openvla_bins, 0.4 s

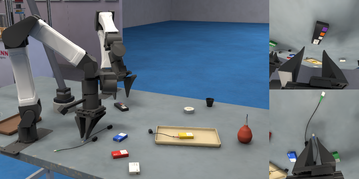R -176 161 1055, 0 97 23, -90 -10 43, 17. L -61 29 1349, 25 96 -16, 88 -15 46, 59. Camera 479, 0 -96 -29

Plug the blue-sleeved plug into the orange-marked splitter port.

128 131 129 128 128 127 59 128 128 128 128 128 128 199
